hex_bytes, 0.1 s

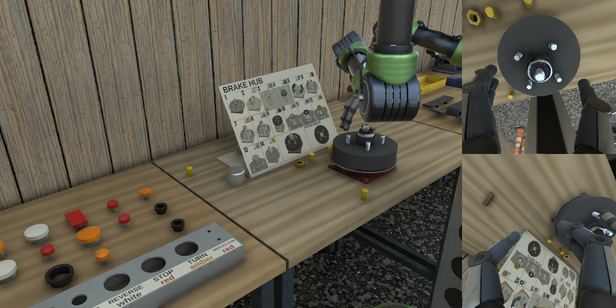R 454 415 1313, 0 100 0, -2 0 -100, 59, tips 0 -39 145, 12 38 146, -12 37 146. L 387 456 1162, 2 100 0, 96 -2 29, 126, tips 0 74 146, 12 -73 147, -12 -74 146. Base. Camera 618, -2 43 90, 100 5 0

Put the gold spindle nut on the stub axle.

80080080080080080086C80080080080080080080080080080E7EA7E88008007D52398007CC7FF800839800800836802800800800
